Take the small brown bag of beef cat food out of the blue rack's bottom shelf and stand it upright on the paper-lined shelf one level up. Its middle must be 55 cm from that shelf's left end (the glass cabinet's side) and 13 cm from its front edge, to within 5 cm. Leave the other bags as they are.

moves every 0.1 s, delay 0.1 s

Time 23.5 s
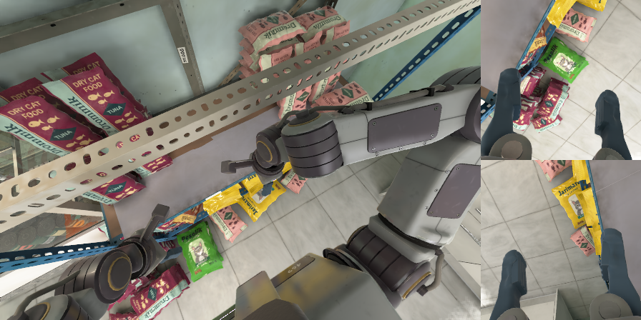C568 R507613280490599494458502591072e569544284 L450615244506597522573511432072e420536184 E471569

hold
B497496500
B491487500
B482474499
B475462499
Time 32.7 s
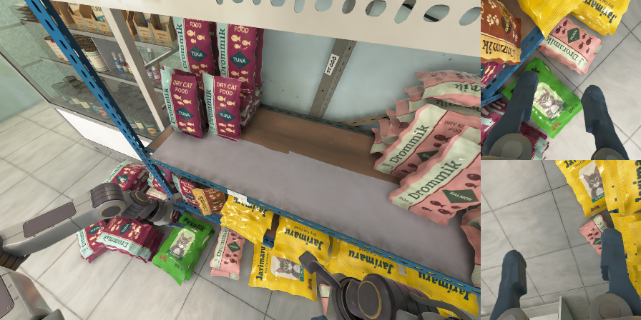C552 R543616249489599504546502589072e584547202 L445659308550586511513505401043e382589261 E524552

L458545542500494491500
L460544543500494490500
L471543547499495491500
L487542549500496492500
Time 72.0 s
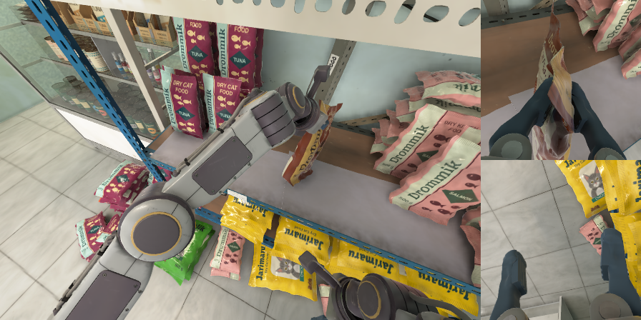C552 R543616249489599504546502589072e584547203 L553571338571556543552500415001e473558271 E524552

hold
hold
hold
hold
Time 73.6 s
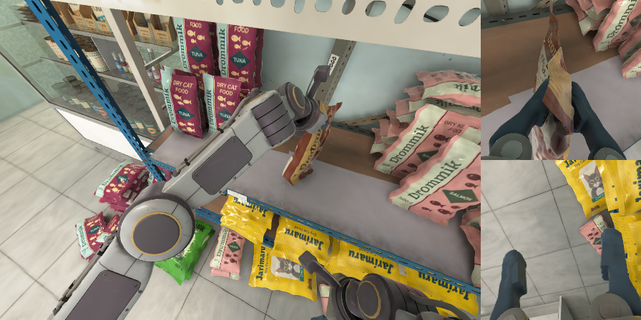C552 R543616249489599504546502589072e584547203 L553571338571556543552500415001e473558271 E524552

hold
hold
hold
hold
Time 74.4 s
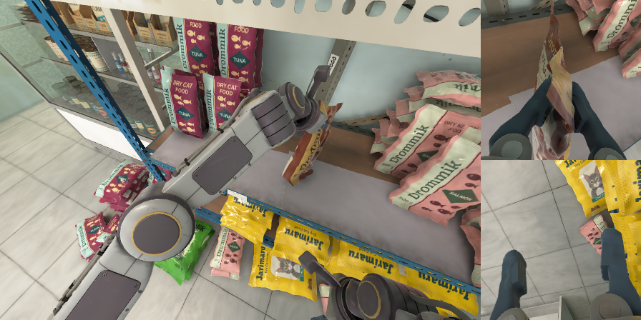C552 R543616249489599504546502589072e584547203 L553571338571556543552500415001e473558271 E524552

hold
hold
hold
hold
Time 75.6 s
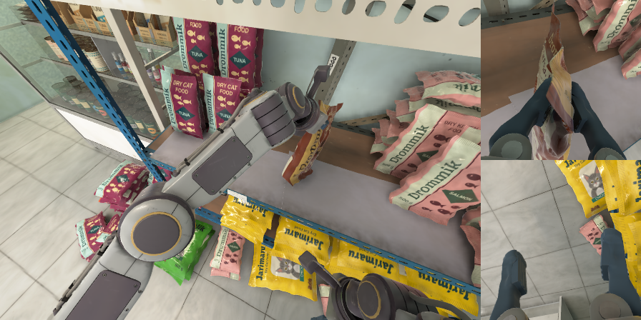C552 R543616249489599504546502589072e584547203 L553571338571556543552500415001e473558271 E524552

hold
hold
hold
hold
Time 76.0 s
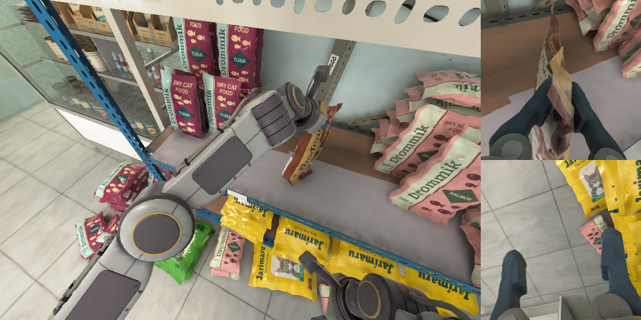C552 R543616249489599504546502589072e584547203 L553571338571556543552500415001e473558271 E524552

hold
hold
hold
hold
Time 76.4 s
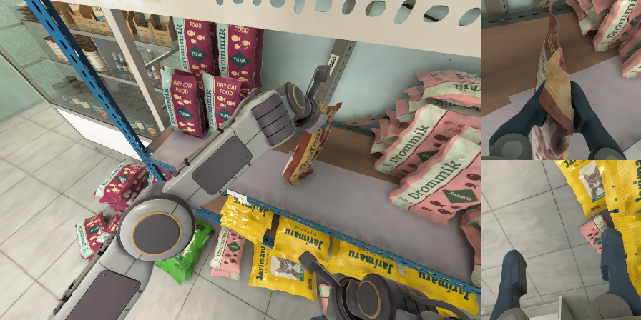C552 R543616249489599504546502589072e584547203 L553571338571556543552500415001e473558271 E524552

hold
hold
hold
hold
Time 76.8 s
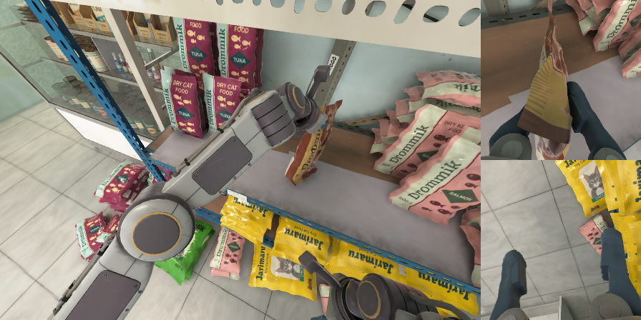C552 R543616249489599504546502589072e584547203 L553571338571556543552500415001e473558271 E524552

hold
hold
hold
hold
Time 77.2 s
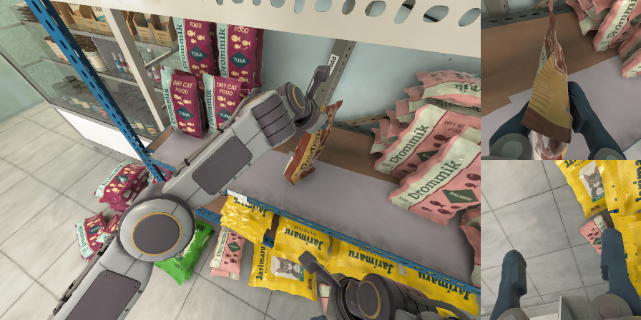C552 R543616249489599504546502589072e584547203 L553571338571556543552500415001e473558271 E524552

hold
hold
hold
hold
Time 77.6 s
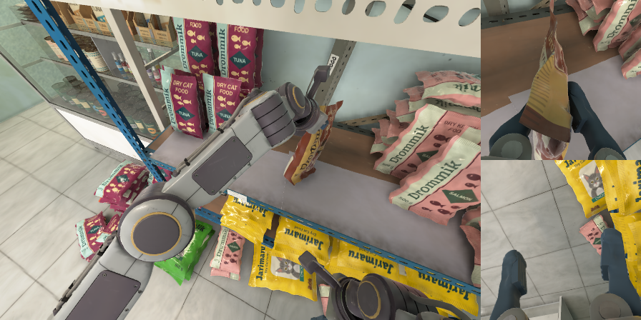C552 R543616249489599504546502589072e584547203 L553571338571556543552500415001e473558271 E524552

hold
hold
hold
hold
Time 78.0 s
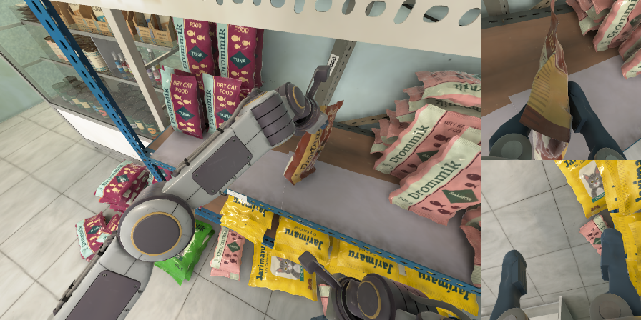C552 R543616249489599504546502589072e584547203 L553571338571556543552500415001e473558271 E524552

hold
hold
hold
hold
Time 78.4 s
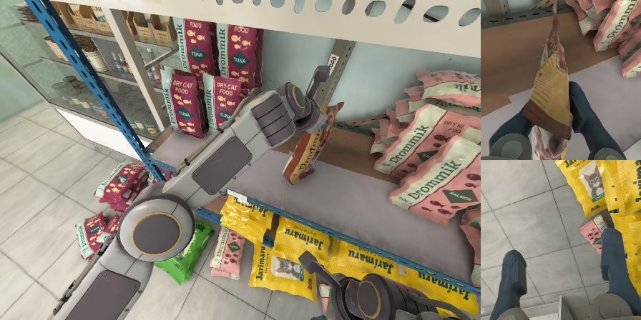C552 R543616249489599504546502589072e584547203 L553571338571556543552500415001e473558271 E524552

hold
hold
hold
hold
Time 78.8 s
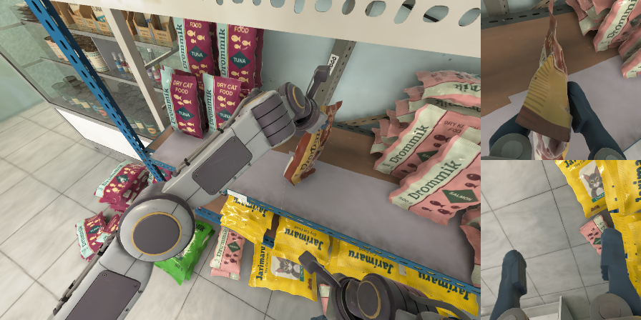C552 R543616249489599504546502589072e584547203 L553571338571556543552500415001e473558271 E524552

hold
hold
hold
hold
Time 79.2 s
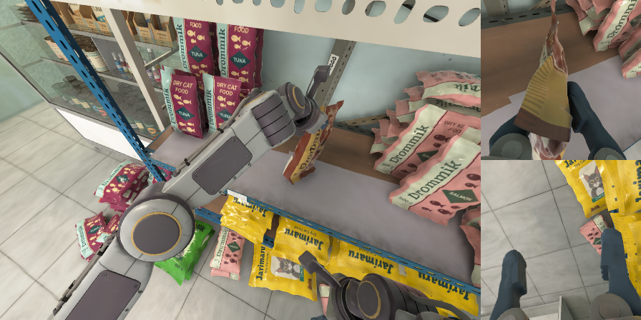C552 R543616249489599504546502589072e584547203 L553571338571556543552500415000e473558271 E524552

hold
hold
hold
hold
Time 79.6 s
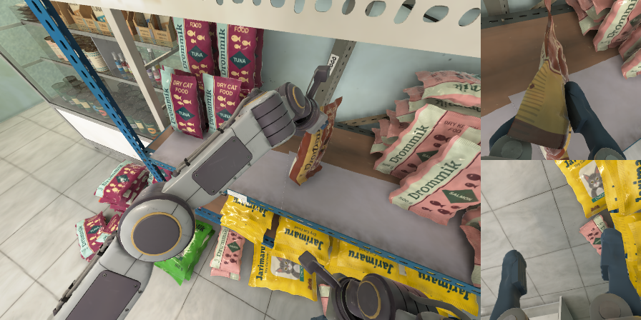C552 R543616249489599504546502589072e584547203 L553571338571556543552500415000e473558271 E524552

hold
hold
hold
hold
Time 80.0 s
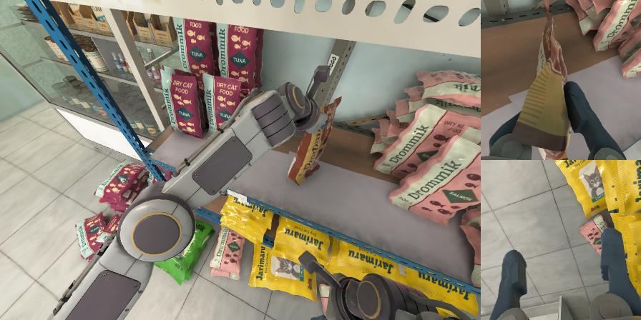C552 R543616249489599504546502589072e584547203 L553571338571556543552500415000e473558271 E524552

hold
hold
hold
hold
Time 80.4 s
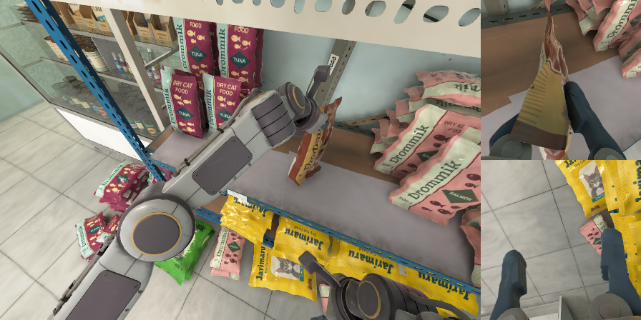C552 R543616249489599504546502589072e584547203 L553571338571556543552500415000e473558271 E524552

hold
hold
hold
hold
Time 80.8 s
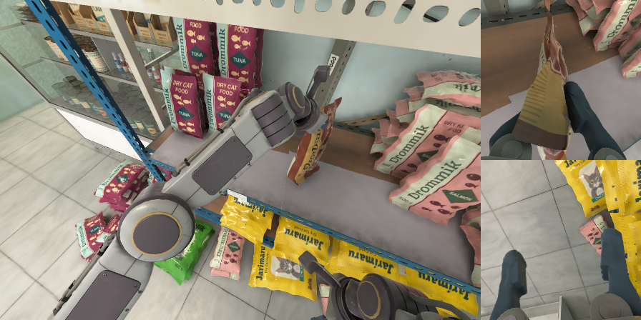C552 R543616249489599504546502589072e584547203 L553571338571556543552500415000e473558271 E524552

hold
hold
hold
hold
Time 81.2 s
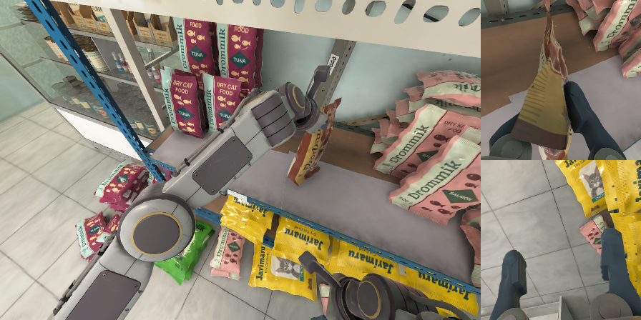C552 R543616249489599504546502589072e584547203 L553571338571556543552500415000e473558271 E524552

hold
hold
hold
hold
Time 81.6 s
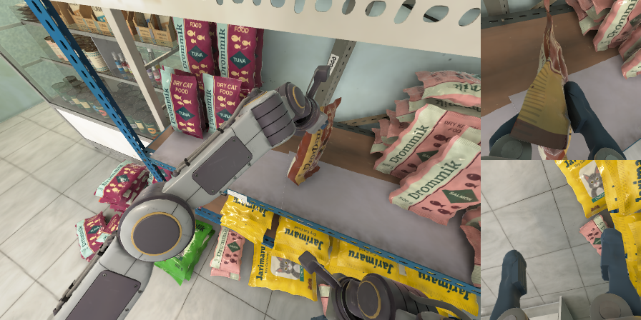C552 R543616249489599504546502589072e584547203 L553571338571556543552500415000e473558271 E524552

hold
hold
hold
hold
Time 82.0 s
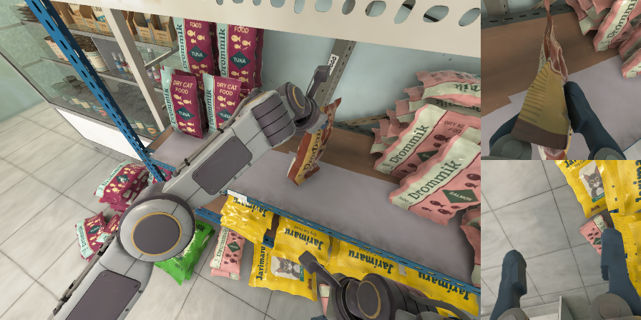C552 R543616249489599504546502589072e584547203 L553571338571556543552500415000e473558271 E524552

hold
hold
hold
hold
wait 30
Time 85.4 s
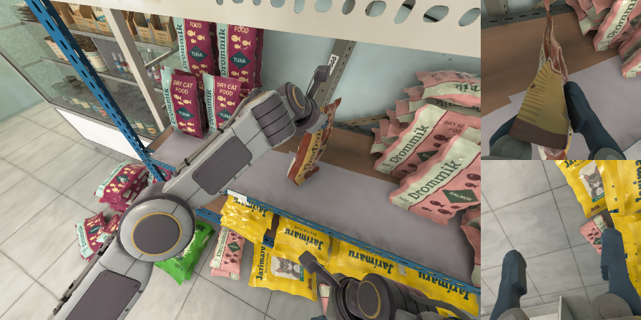C552 R543616249489599504546502589072e584547203 L553571338571556543552500415000e473558271 E524552

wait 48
L500503501
L500507500
L500512500
L500516500
L499517499
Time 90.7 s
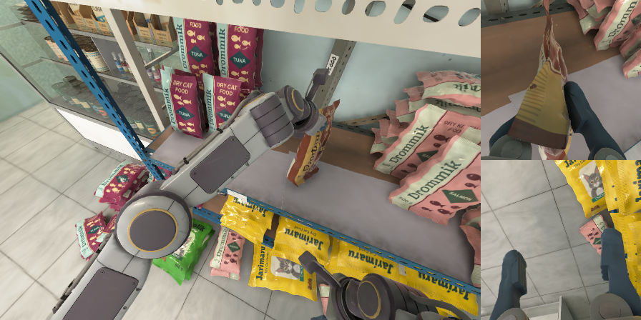C552 R543616249489599504546502589072e584547203 L553574338571556543552500415000e471558273 E524552

L499518497
L496515493
L495512488
L493509485
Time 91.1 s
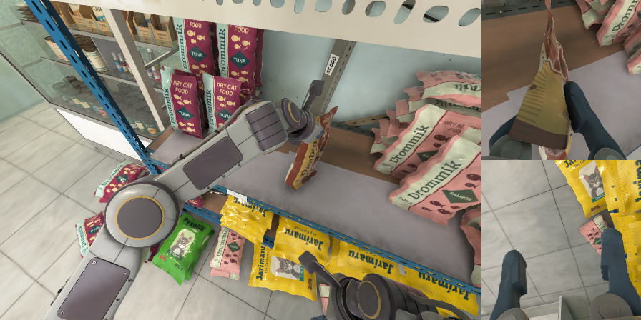C552 R543616249489599504546502589072e584547202 L552579336571556544552500415000e465557276 E524552

L492508483
L492508482
L493507482
L494507484
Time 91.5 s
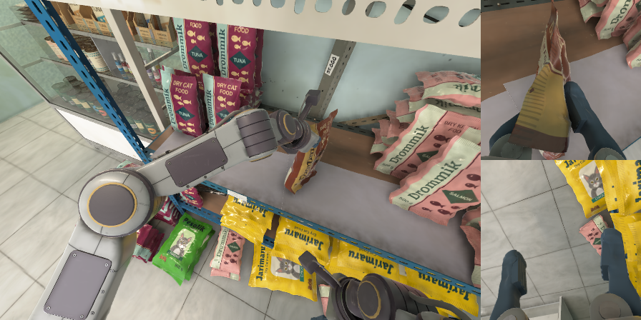C552 R543616249489599504546502589072e584547202 L550582331571555544552500415000e458555278 E524552

L495506486
L496505491
hold
hold
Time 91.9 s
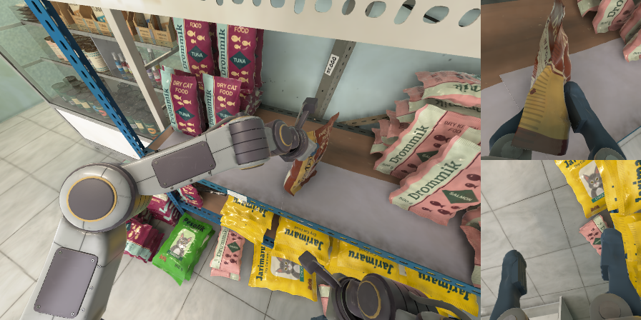C552 R543616249489599504546502589072e584547202 L548583327571555544552500415000e454554278 E524552

hold
hold
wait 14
L501503500499500500540
L501503500499500500540
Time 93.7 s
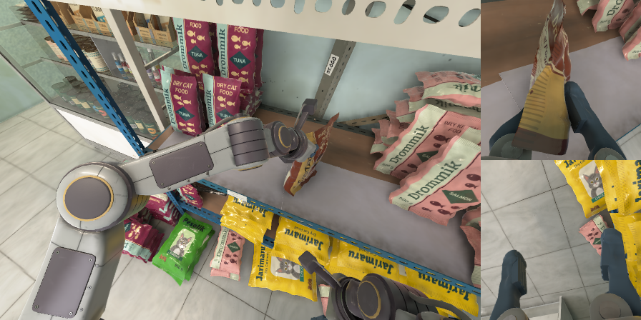C552 R543616249489599504546502589072e584547202 L548583327571555543552500415000e454554278 E524552

L500503500499500501540
L500503500500500501540
L500502500500500501540
L501501501500500500540
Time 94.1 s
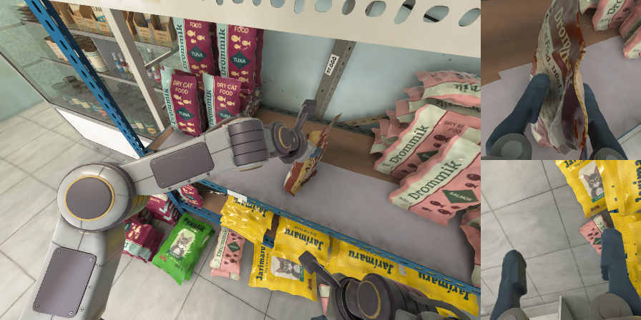C552 R543616249489599504546502589072e584547202 L548583327571556543552500415030e454554278 E524552

L500500501500500500540
L500500501500500500533
L500500500
hold
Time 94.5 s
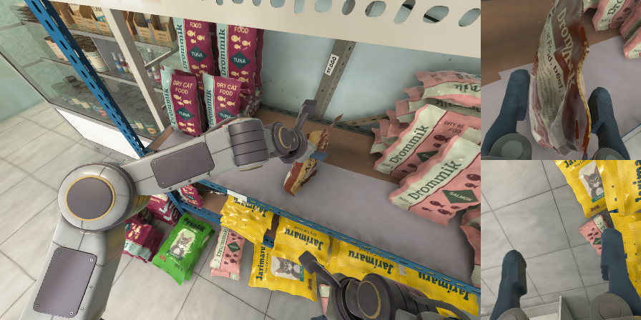C552 R543616249489599504546502589072e584547202 L548583327571556543552500415066e454554279 E524552

hold
hold
hold
hold
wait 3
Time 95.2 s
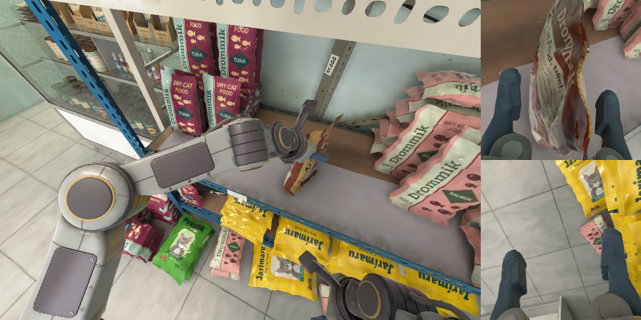C552 R543616249489599504546502589072e584547202 L548583327571556543552500415072e455554279 E524552

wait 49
L493499496
L484498491
L473497484
L465496479
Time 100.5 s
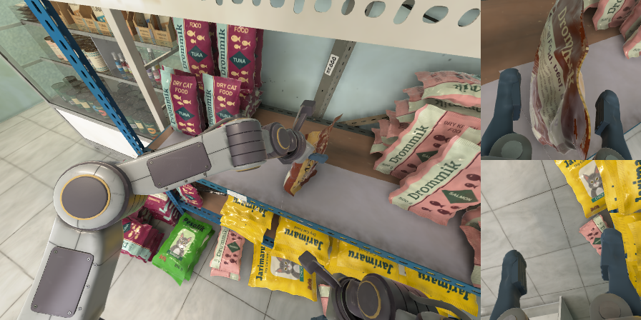C552 R543616249489599504546502589072e584547202 L545583325571556543552500415072e450553279 E524552

L458495475
L453494472
L450493469
L449493469
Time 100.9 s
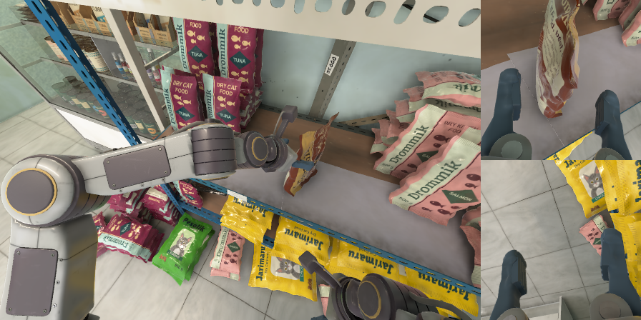C552 R543616249489599504546502589072e584547202 L532581318571555544552500415072e434550278 E524552

L452494470
L457495473
L464496478
L472497483
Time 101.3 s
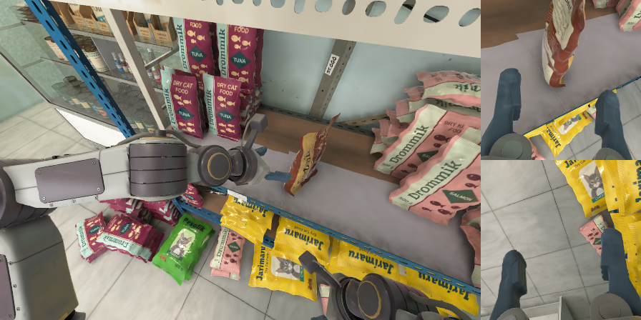C552 R543616249489599504546502589072e584547202 L518579309571555544552500415072e419550275 E524552

L481498489
hold
hold
hold
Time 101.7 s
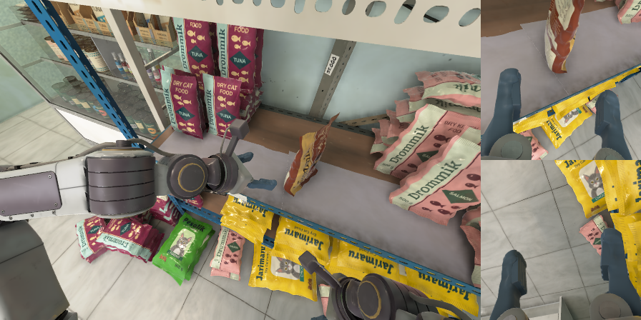C552 R543616249489599504546502589072e584547202 L512578305571555543552500415072e415551273 E524552

hold
hold
hold
hold
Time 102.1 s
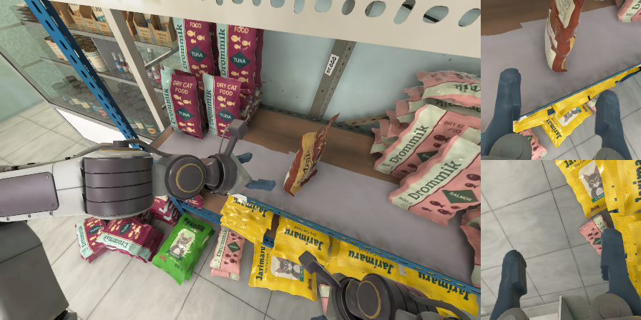C552 R543616249489599504546502589072e584547202 L512578305571556543552500415072e415550273 E524552

hold
hold
hold
hold
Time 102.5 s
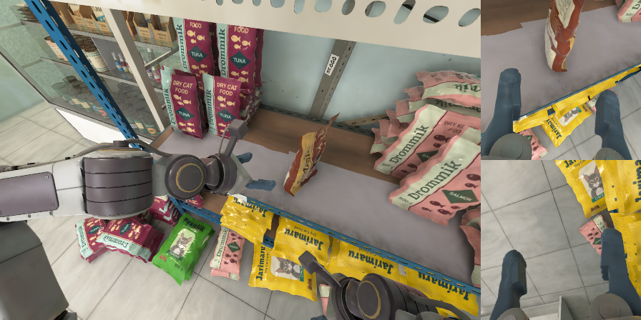C552 R543616249489599504546502589072e584547202 L512578305571556543552500415072e415550273 E524552

hold
hold
hold
hold
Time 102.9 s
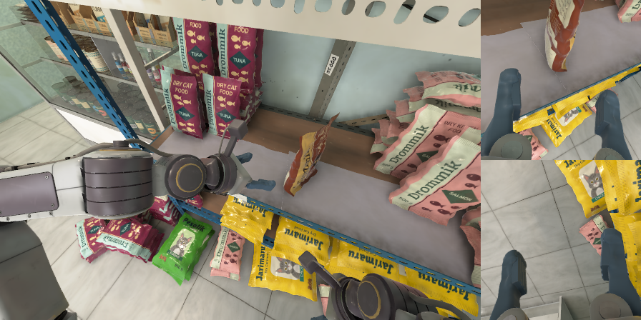C552 R543616249489599504546502589072e584547202 L512578305571556543552500415072e415550273 E524552

done
